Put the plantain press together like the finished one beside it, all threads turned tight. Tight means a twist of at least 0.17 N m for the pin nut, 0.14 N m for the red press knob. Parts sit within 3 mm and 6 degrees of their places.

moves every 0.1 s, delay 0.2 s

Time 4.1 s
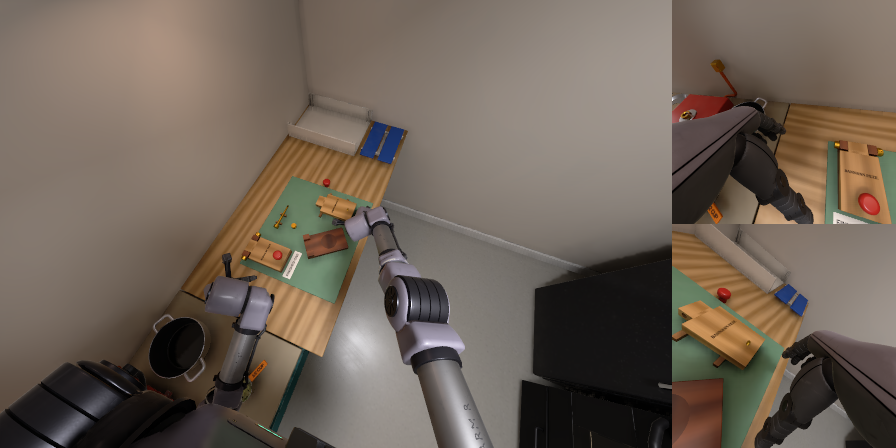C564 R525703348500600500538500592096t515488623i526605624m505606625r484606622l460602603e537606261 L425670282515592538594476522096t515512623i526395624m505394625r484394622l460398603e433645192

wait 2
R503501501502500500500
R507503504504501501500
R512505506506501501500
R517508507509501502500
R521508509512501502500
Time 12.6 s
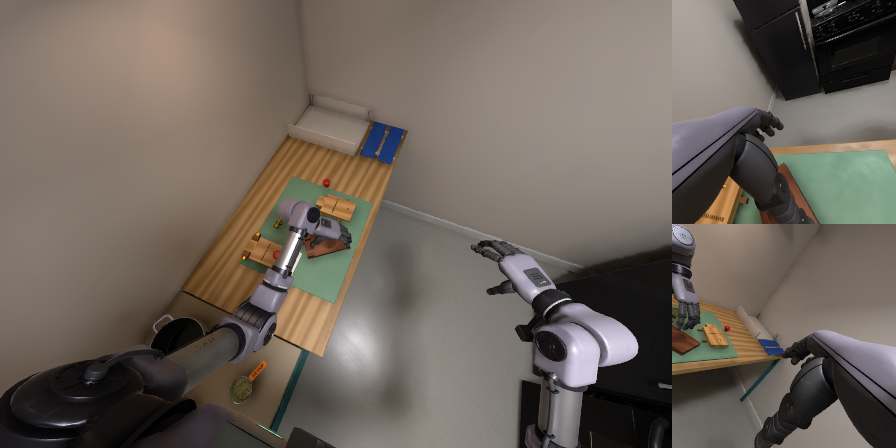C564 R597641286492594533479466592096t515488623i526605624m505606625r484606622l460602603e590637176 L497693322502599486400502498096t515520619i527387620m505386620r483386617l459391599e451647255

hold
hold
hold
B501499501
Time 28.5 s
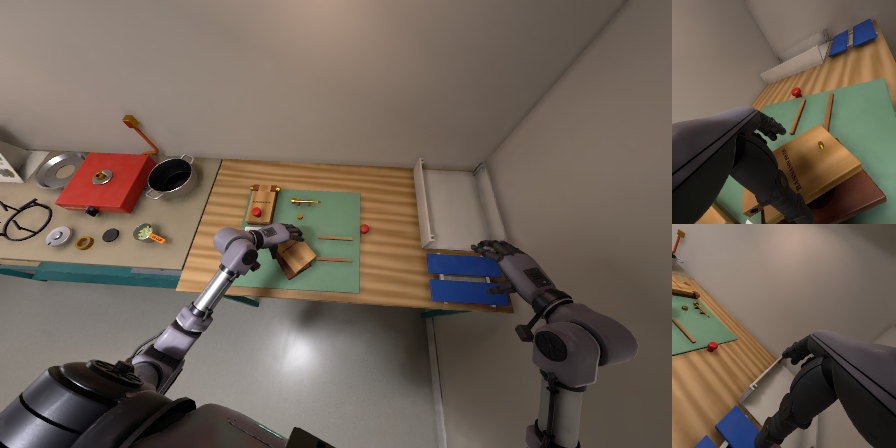C564 R597646289493594533479466592096t515488623i526605624m505606625r484606622l460602603e590641179 L458693322508600504423509437096t515515622i526392623m505390624r484391620l460397603e409651231

Ll499496497
hold
hold
L500506500501500500500t500499501i500501500m500501501r500501501l500501501
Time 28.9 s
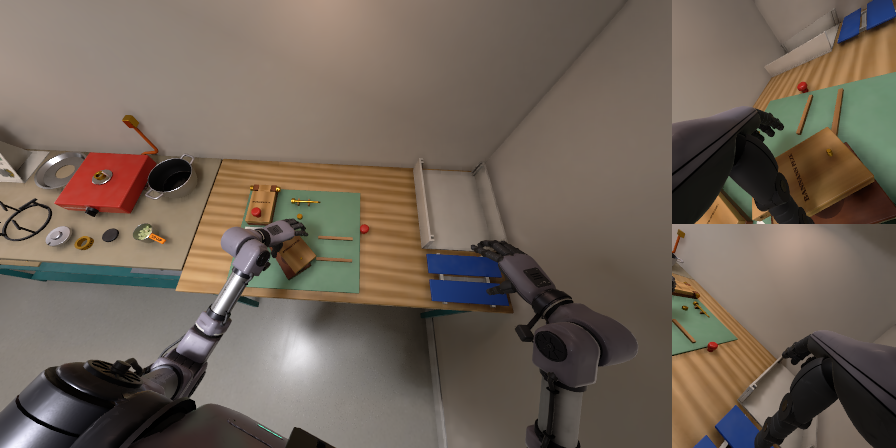C564 R597646289492594533479466592096t515488623i526605624m505606625r484606622l460602603e590641179 L460691323503600506425506435096t515520619i527387620m505386621r483386617l459391598e413653230

L500513500
L500522500
L500526501
L501526502
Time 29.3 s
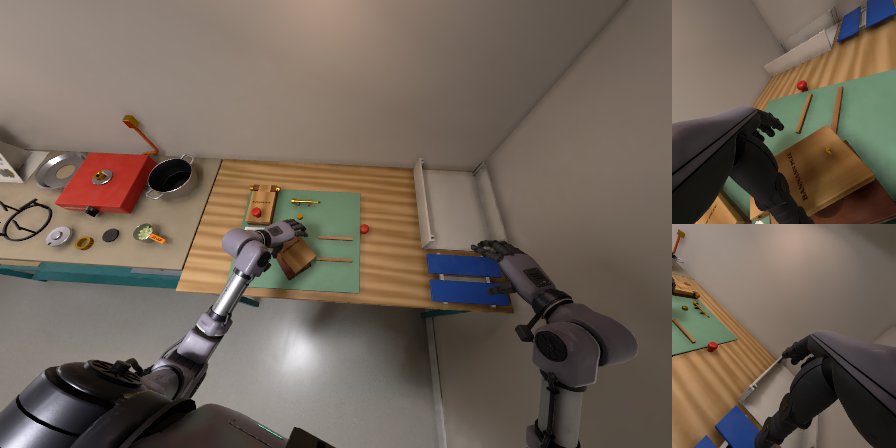C564 R597646289492594533479466592096t515488623i526605624m505606625r484606622l460602603e590641179 L460695323503600507425507435096t515520619i527388620m505387621r483387618l459392599e414653229

L501520502l500499499
L501513501
L500508500l500500499
hold
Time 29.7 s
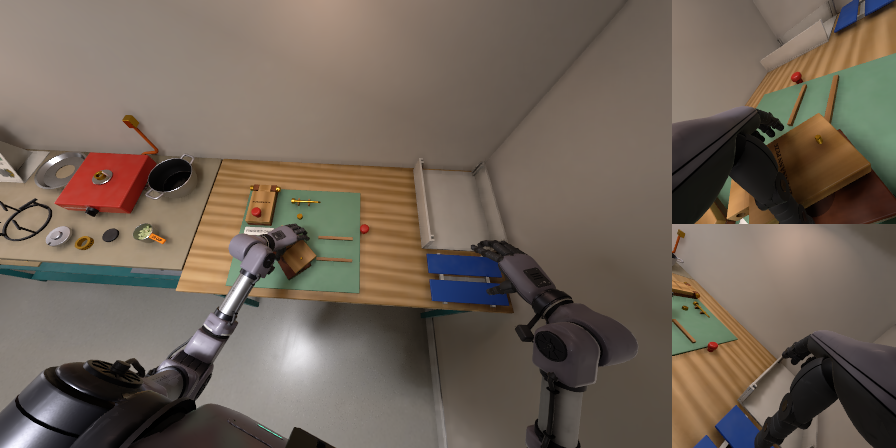C564 R597646289493594533479466592096t515488623i526605624m505606625r484606622l460602603e590641179 L460704324503600507425507435096t515519620i527388620m505387622r483387618l459392600e417654229

hold
Ll500499499
Lt500495503i500502502m500503502r500504502l501506503
Lt500492504i499506504m500507504r501507504l502508504
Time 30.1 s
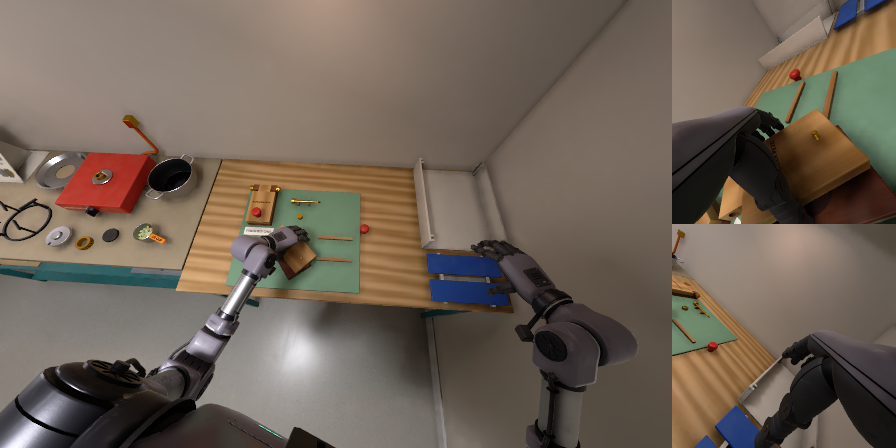C564 R597646289492594533479466592096t515488623i526605624m505606625r484606622l460602603e590641179 L460705324503600507425507435096t515519620i527388620m505387622r483387618l460395601e417654229

Lt500489504i499509504m500510503r501510503l502508504
Lt500497501i499511503m500511502r501511502l500499500
Li499506502m500511501r501511501
Lt500512494i500497499m500511500r501510500
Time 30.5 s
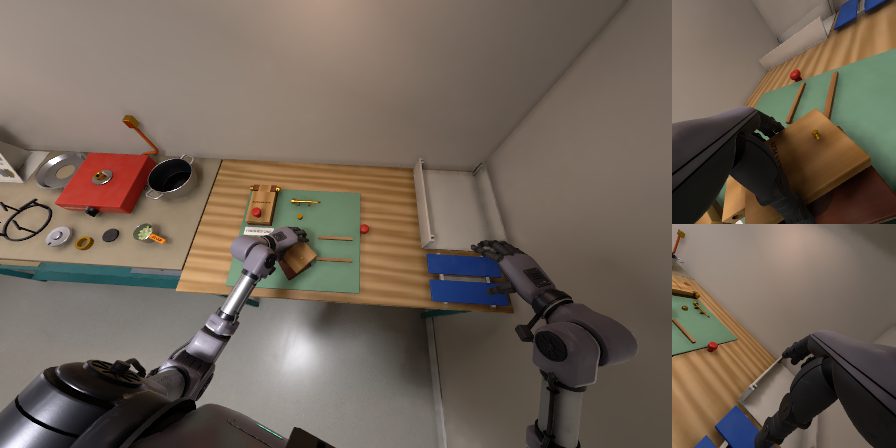C564 R597646289492594533479466592096t515488623i526605624m505606625r484606622l460602603e590641179 L460705324503600507425507435096t515516622i526396624m505397625r484397621l461402605e417654229

Lt500491503i500506502m500499500r500501500l500502501
Lt500485505i499508502m500498500r500501500l500501501
Li499509502m500498500r500502500
Lt500489504i500506501m500500501
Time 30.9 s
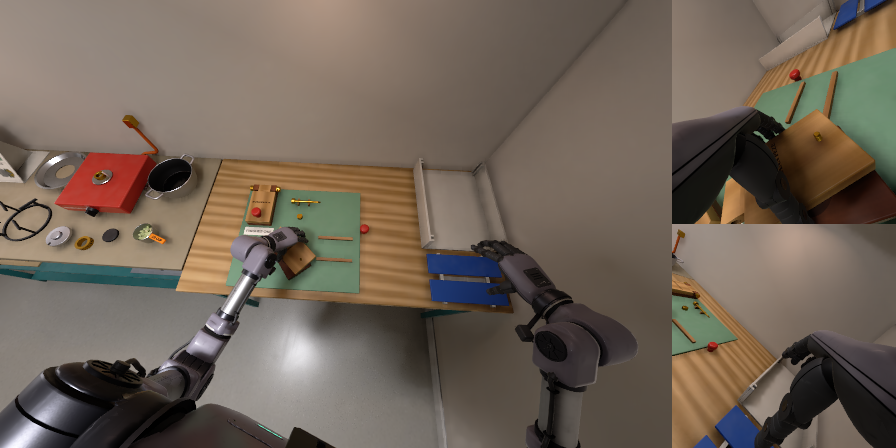C564 R597646289492594533479466592096t515488623i526605624m505606625r484606622l460602603e590641179 L460705324503600507425507435096t515518621i526398625m505400625r485402622l461402605e417654229

Ll500499499
Lr500504501l499496498
Lt500488504m500501499r500505501
L501501501t500486504i500506501m500501499l499496498
Lt500485505i500507502m500502500l500499500
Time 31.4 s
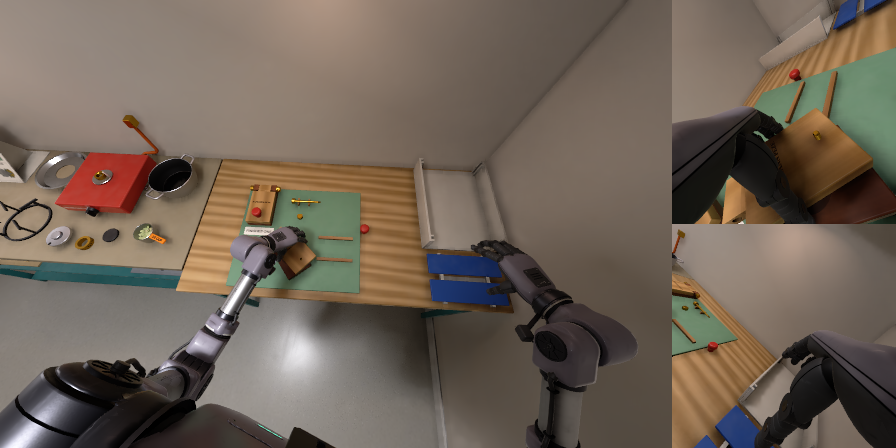C564 R597646289492594533479466592096t515488623i526605624m505606625r484606622l460602603e590641179 L460705324503600507425506435096t515518621i525399625m505400626r485403622l460398603e417654229

Lt499489503i500505501m500501500r500504501
hold
hold
hold
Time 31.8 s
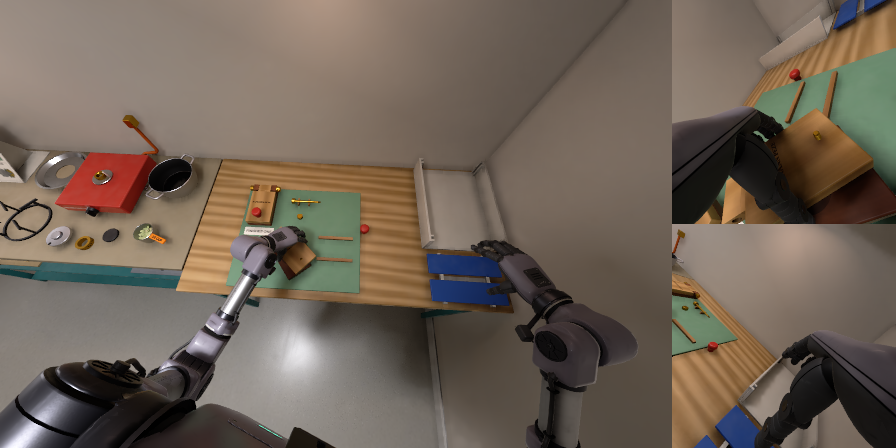C564 R597646289492594533479466592096t515488623i526605624m505606625r484606622l460602603e590641179 L460705324503600507425506435096t515517621i525400625m505401626r485403622l460398603e417654229

hold
Lt499490503i500506501l500499500
hold
Lt499488504i500507502m500502500
Lt499486504i500507502l500501501
Lt500487504l500501501
Lt500490503i500505501m500499500r500503500
Ll500499500
Lm500500501l500501500
L500499501
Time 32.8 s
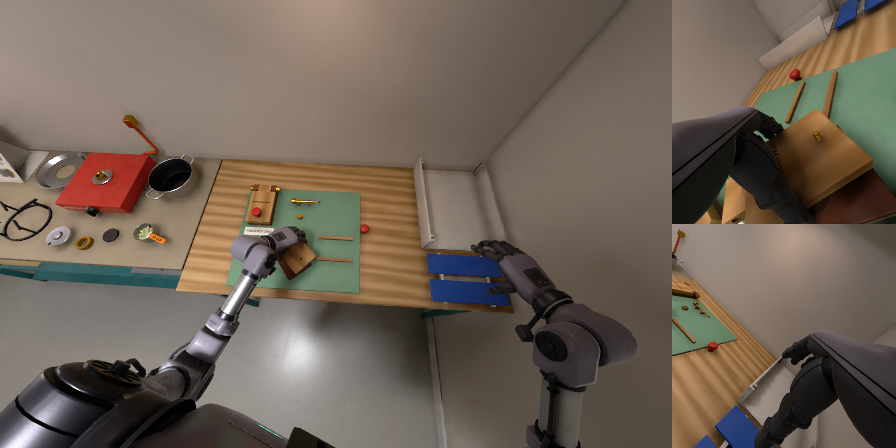C564 R597646289492594533479466592096t515488623i526605624m505606625r484606622l460602603e590641179 L460705324503600507425506434096t515517621i525400625m505401625r485403622l461400604e417654229

L500497501i500504501m500501500l499498499
L500494501l499495497
L500491500
L498490499499501499500t499490503i500506501r500505501l500501501
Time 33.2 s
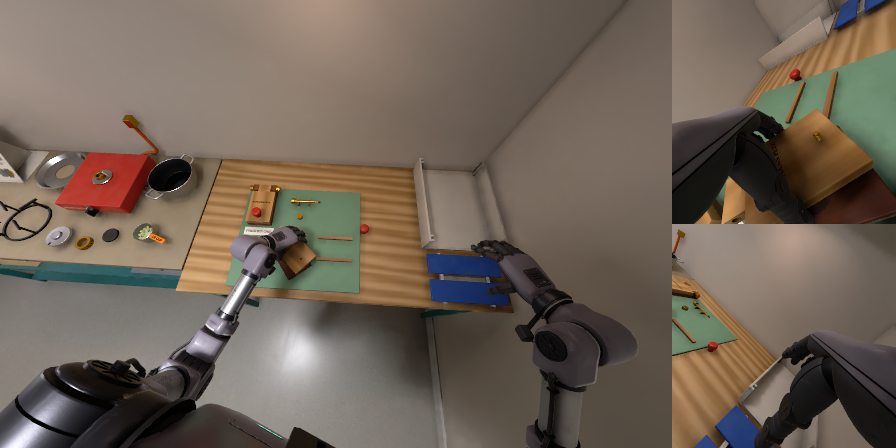C564 R597646289492594533479466592096t515488623i526605624m505606625r484606622l460602603e590641179 L460705324503600507425507434096t515516621i525400625m505401626r485403622l460398603e417654229

L497489497498503499500t499489503i500507501m500502500l500502501
L494492496496505498500
L493496494494506496500t500488504i500507502m500503500l500499500
L492499493494506496500t500487504i500508502l499498499
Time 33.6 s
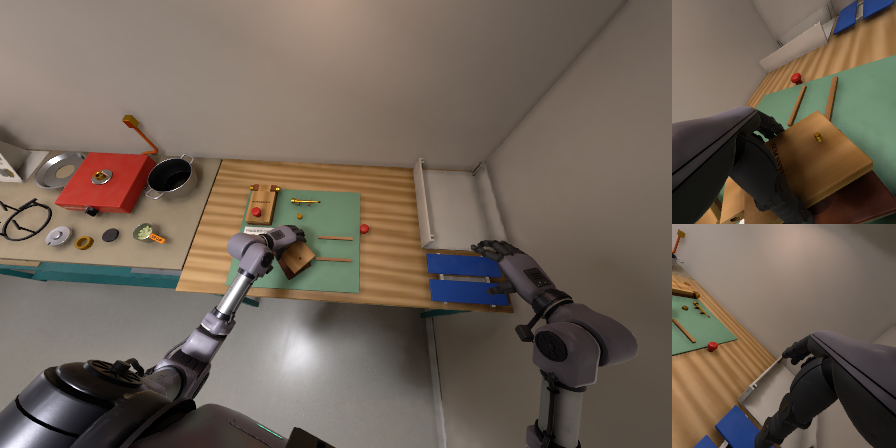C564 R597646289492594533479466592096t515488623i526605624m505606625r484606622l460602603e590641179 L459701323504600505423506436096t515515622i525401625m505401626r485403622l460399604e412653230

L493500494495505497500
L495501495496504497500t501484505i500510502l500501501
L496501497497502498500t501483505m500503500
L498500498498501499500t501481505i500511502m500504500l500501500
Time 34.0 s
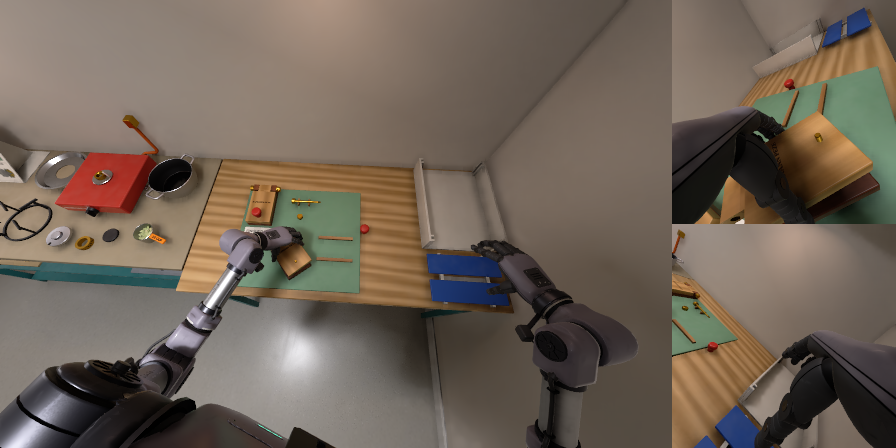C564 R597646289492594533479466592096t515488623i526605624m505606625r484606622l460602603e590641179 L456701320509600497419505442096t515517621i525400625m505401626r485402622l460398603e404650234

hold
Lt500480505i500513502m500505500l499498499
Lt500479505i499514502r500506501l499497498
hold
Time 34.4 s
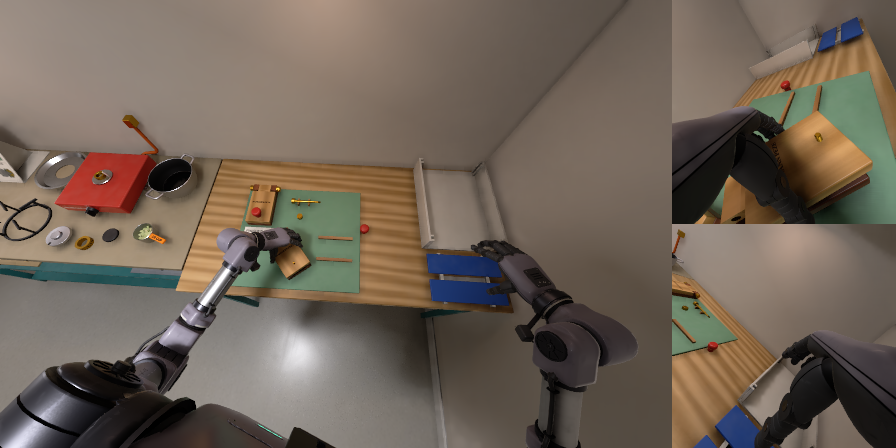C564 R597646289492594533479466592096t515488623i526605624m505606625r484606622l460602603e590641179 L456701319510599494418505443096t515515622i525400625m505401626r485402622l461399603e403649234

L500500502t500477505i499514502m500506501r500507501l500502501
L501500503499501500500t500476505i499515502l500503501
L502501504498502499500t500475505i499515502l500503501
L503501504497502499500t501474505i499516502m500507500l500503501
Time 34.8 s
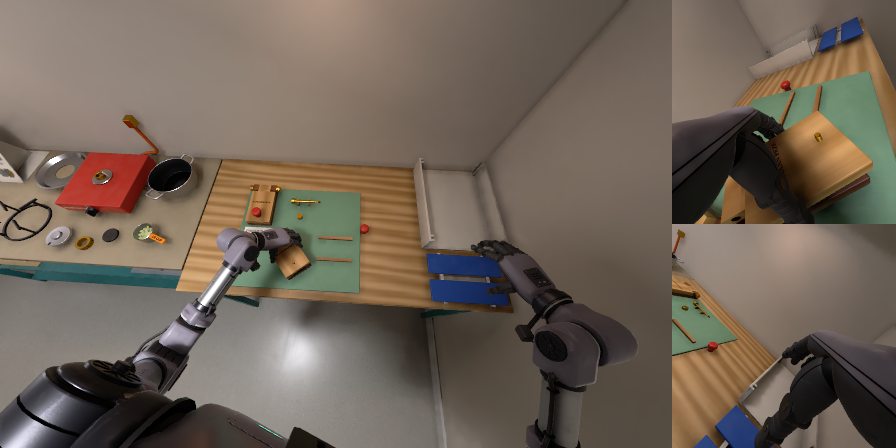C564 R597646289492594533479466592096t515488623i526605624m505606625r484606622l460602603e590641179 L456701320510599494418505443096t515515622i525401626m505402626r485403622l461400604e403649235

L502502504i499516502l500503501
L502502503499501499500
L501504501
L500504501t498474505i500515502l500502501
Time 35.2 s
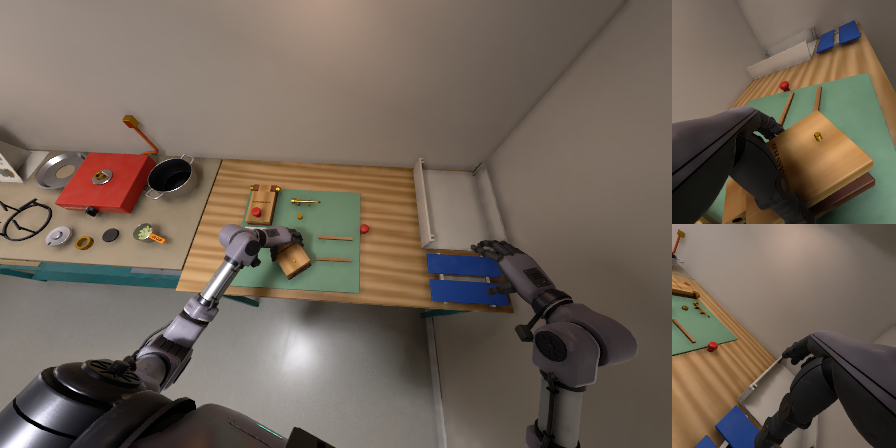C564 R597646289492594533479466592096t515488623i526605624m505606625r484606622l460602603e590641179 L457702321511599491417504445096t516515622i525402626m505402626r485404623l462404606e405650238

L500505500
L500505500
L500505500i500515502l499500500
L500505501i500515502l499500500
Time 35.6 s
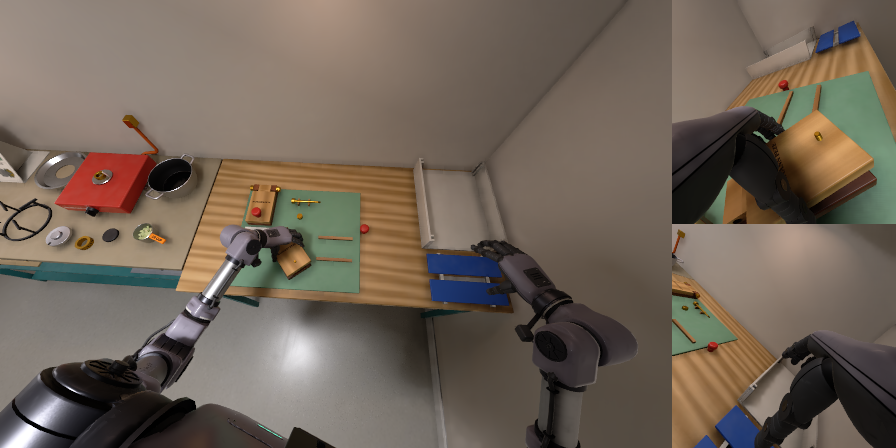C564 R597646289492594533479466592096t515488623i526605624m505606625r484606622l460602603e590641179 L457704321512599491416505445096t516515622i525402626m505403626r485404623l462404606e405650238

L500505501t498475505i500515502l499500500
L500504501i500515502l499501500
L500503500i500515502l499501500
L501502500i500515502l499500500
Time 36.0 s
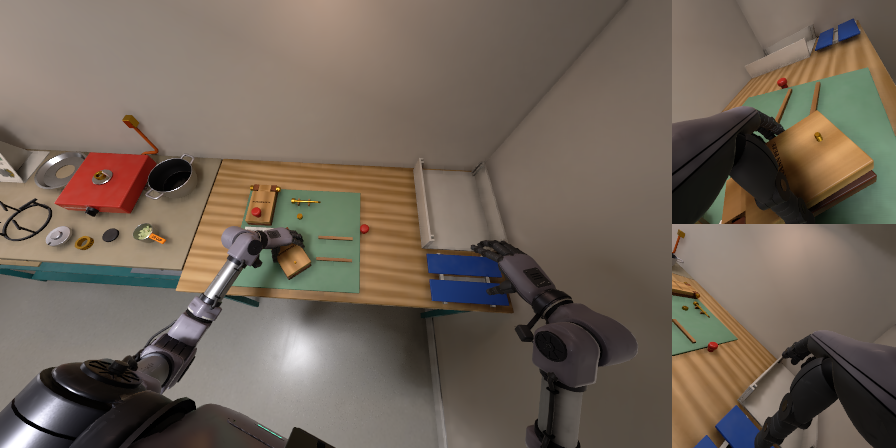C564 R597646289492594533479466592096t515488623i526605624m505606625r484606622l460602603e590641179 L457706321512599491416505445096t515515622i525402626m505403626r485404623l461403606e406650238

Li500515502l497494497
L500500500i500515502l497495497
Li500515502l500501500
Lt500476505i500515502l499500500
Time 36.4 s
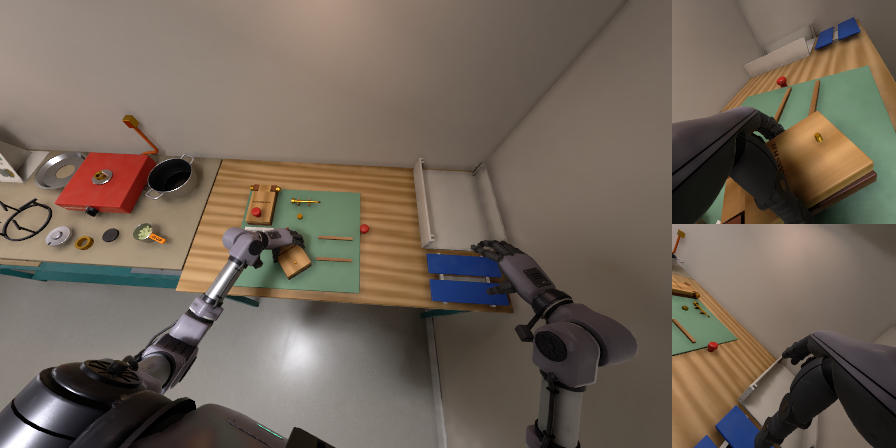C564 R597646289492594533479466592096t515488623i526605624m505606625r484606622l460602603e590641179 L457707321512599491416505445096t514515622i525402626m505402626r485403622l461400604e407650238

Lt501476505i500515502m500506501l499498499
Li500515502
L500500500499501501500i500515502l500501500
L499500499i500515502
L499499499500501500500t502476505i500515502
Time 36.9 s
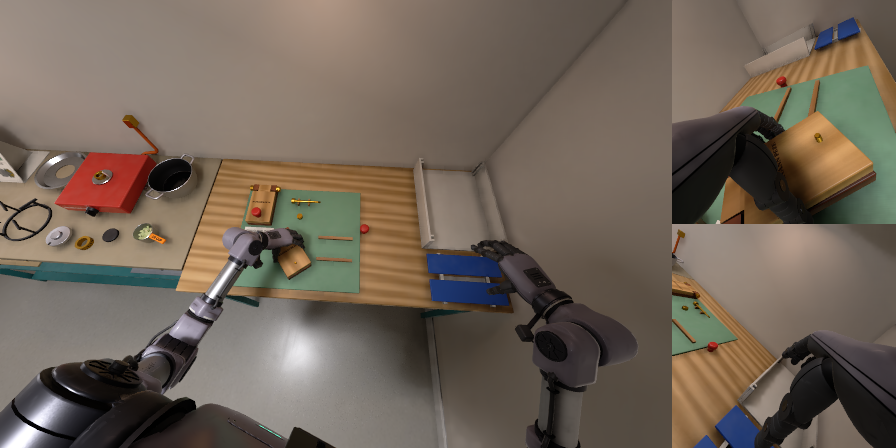C564 R597646289492594533479466592096t515488623i526605624m505606625r484606622l460602603e590641179 L457707321512599491416505446096t514515622i525402626m505402626r485403622l460397603e407650238

L499500498500501500500i500515502l500503501
L500500499500501500500i500515502m499507500l500503501
Li500516502
Lt500475505i500515502l500502501
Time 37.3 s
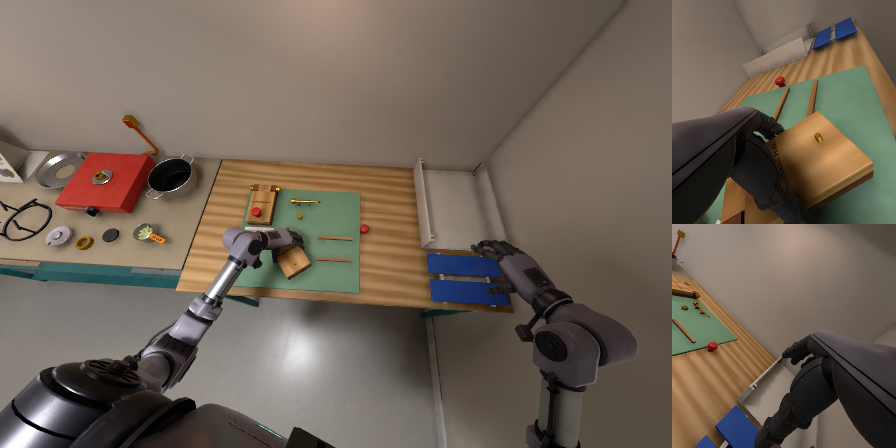C564 R597646289492594533479466592096t515488623i526605624m505606625r484606622l460602603e590641179 L456707321511599491415504447096t515515622i525402626m505402626r485403622l461403606e407650238

Li500515502r500506500l500502501
Li500515502r500506500l500502501
L500501500t500481505i500512502m500505501r500504500l500501500
Lt500494502i500504501m500502500r500501500
Lt500500499i500499500m500499500r500500501l500499500
Lt500499500r500499500
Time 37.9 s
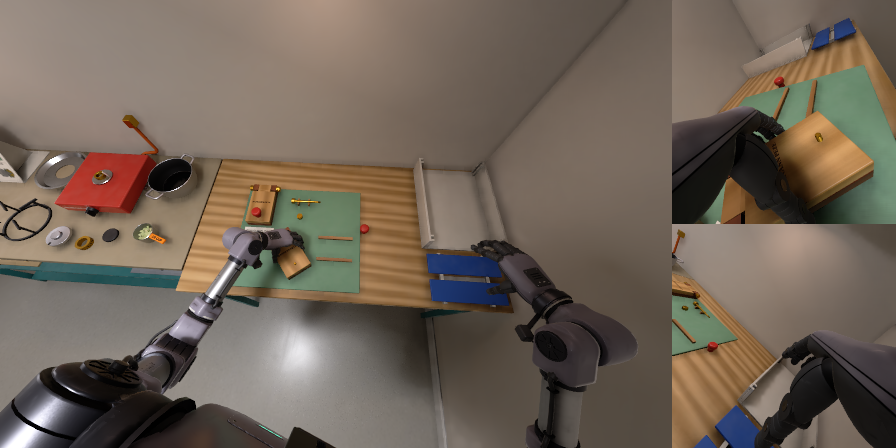C564 R597646289492594533479466592096t515488623i526605624m505606625r484606622l460602603e590641179 L457707321511599491415505447096t516517621i525402626m505403627r485404622l462404606e407650238

Lt500499500i500499500m500499500r500499500
Lt500501499i500499500m500498500r500498500l500498499
Lt500503498i500498500m500496500r500496500l499497498
Lt499506496i501492497m500491498r499491499l499493496
Lt499503498i501491497m500490497r499489497l498491494
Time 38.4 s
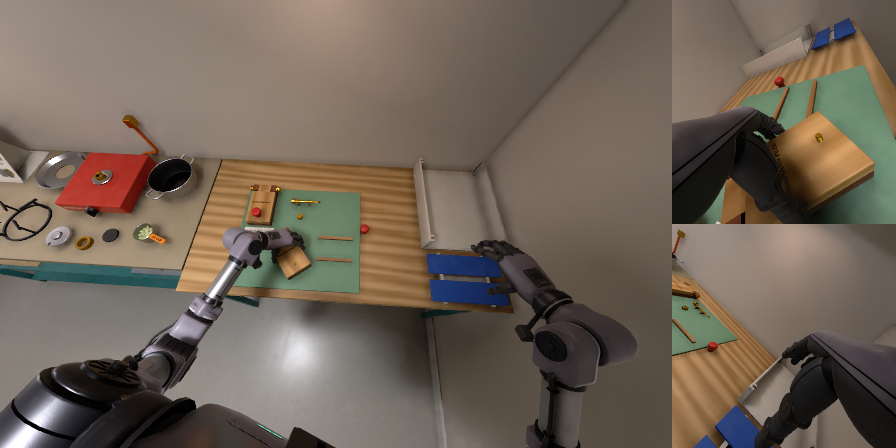C564 R597646289492594533479466592096t515488623i526605624m505606625r484606622l460602603e590641179 L457707321511599491415504447096t516518620i525399625m505401626r485402622l461403606e407650238

Lt499500500i501493497m500492497r499491497
L500499500t499500500i501495497m500493497r499493497l498490494
L500497500t500499500l498493495
L499494500t500499500
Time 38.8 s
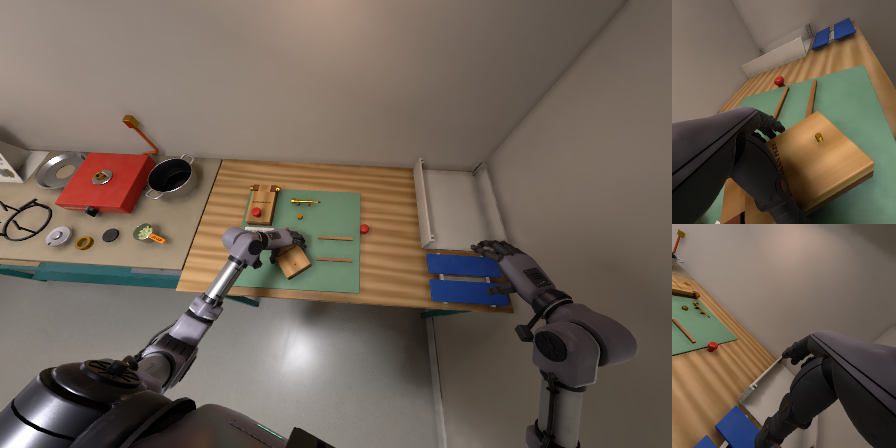C564 R597646289492594533479466592096t515488623i526605624m505606625r484606622l460602603e590641179 L457707321511599490415504447096t515521618i526391622m505390623r484390620l460397603e407650238

L498488501t500498501r500499499l499497498
L498483502i500499500l499496497
L498480502l499497498
L498481502l500499499
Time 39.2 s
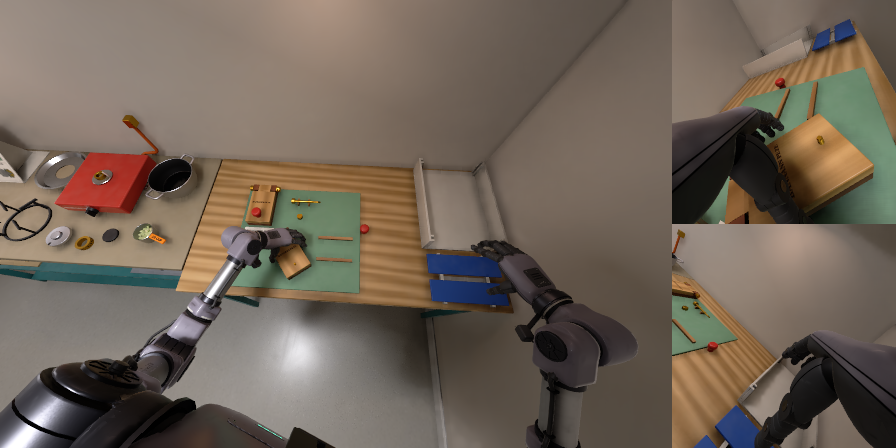C564 R597646289492594533479466592096t515488623i526605624m505606625r484606622l460602603e590641179 L456704321511599490415504447096t515520619i527388621m505387622r483387618l459393600e404649238

L498485501l500501500
L499490501
hold
hold
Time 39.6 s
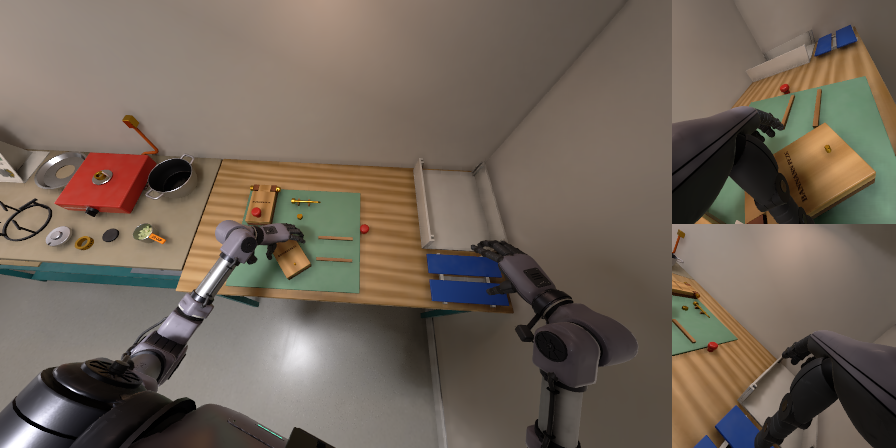C564 R597646289492594533479466592096t515488623i526605624m505606625r484606622l460602603e590641179 L455697321511599490415504447096t515519619i527387621m505387622r483387618l459392599e401648239

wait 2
Lt500499501i500502501m500501500r501509502l500501501
Lt500496503i500504503m500503502r504540499l504519508
Lt500494504i499506504m500506503r506567475l511553502
Lt500494503m500506503r504559454l514567474
